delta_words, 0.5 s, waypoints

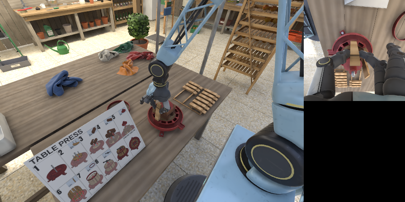R 44 564 527, 1 100 8, -73 -5 68, 22, tips 0 -24 176, 30 100 174, 0 22 178, -30 99 175. Camera 744, 1 70 72, 100 -2 0

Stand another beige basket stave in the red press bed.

R right 1 down 2 tipaway 2 cw 1 tipright 2 close 15t500506498i500494502m500491497r500496501
